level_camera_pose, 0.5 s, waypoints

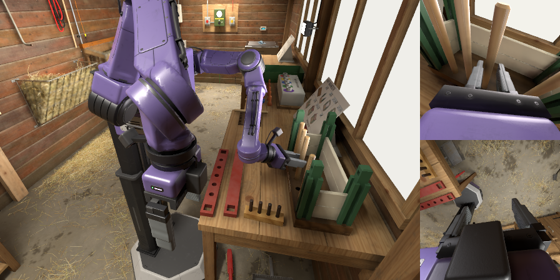R -56 311 254, 0 100 0, -34 0 -94, 94. L 323 504 655, 94 33 13, 14 0 -99, 32. Base. Camera 638, -1 53 85, 100 2 0
R486578313500600500466500406094 L581626414594533513514500401032 B500500500

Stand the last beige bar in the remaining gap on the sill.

R486578314 L576624413593534513514500401032
